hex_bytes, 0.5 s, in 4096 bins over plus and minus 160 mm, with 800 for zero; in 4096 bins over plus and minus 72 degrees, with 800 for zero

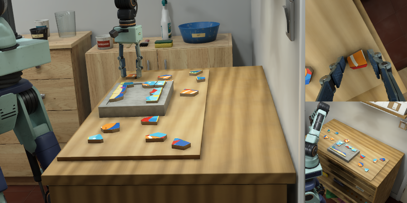R -119 452 1930, -1 100 1, -91 -1 41, 55. Base. Camera 491, -2 29 96, 100 7 0

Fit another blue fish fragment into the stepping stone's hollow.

800800800800800800F94800800800
